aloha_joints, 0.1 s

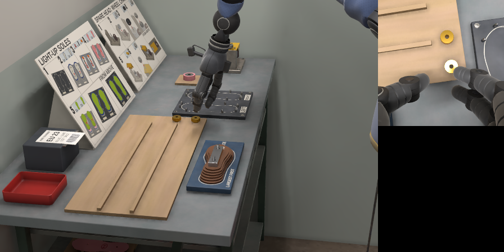R joints 135 69 -132 137 -79 -6 -85, 577 -438 84, 27 -11 -96, -52 -85 -5, 33, tips 0 -28 176, 15 27 178, -15 27 178. Torso joints 596. Camera 870 1295 789, -13 -90 -41, -99 16 -3
[2.356, 1.196, -2.295, 2.383, -1.374, -0.102, -1.486, 0.21, 0.000, -0.028, 0.176, 0.015, 0.027, 0.178, -0.015, 0.027, 0.178, 0.596]

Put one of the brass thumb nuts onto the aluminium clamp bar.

[2.367, 1.229, -2.307, 2.379, -1.391, -0.131, -1.576, 0.22, 0.000, -0.029, 0.176, 0.015, 0.027, 0.178, -0.015, 0.027, 0.178, 0.596]
